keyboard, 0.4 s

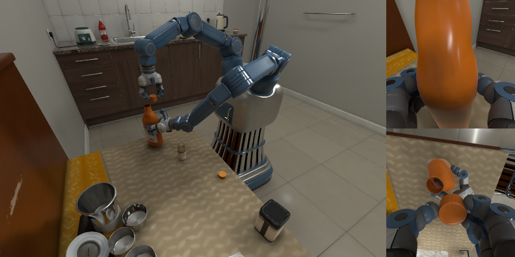R -205 363 812, 0 100 0, 86 0 52, 29, tips 0 -26 116, 15 26 117, -16 26 117. L -222 539 809, -89 29 35, 37 0 93, 53, tips 0 38 115, 14 -38 117, -17 -37 117. Camera 681, -1 57 82, 100 1 0

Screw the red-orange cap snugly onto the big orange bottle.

R> d4 f13 s19 x15 L> d19 f16 w1 x15
